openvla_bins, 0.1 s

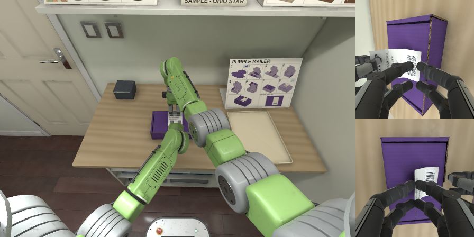R -14 -34 826, 4 66 75, 2 75 -66, 0, tips 18 -5 146, 18 7 146, -18 6 147, -18 -6 147. L -10 54 798, -2 -10 99, 1 99 10, 4, tips 19 10 147, 18 -10 146, -18 -10 146, -18 10 146. Base. Head 0 53. Camera 780, 0 -60 -80

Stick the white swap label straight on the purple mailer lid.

128 129 132 127 128 127 0 128 128 128 128 128 128 128 128 128 128 128 128 129 125 132 127 128 128 8 128 128 128 128 128 128 128 128 128 128 128 128 128 128 128 128 128
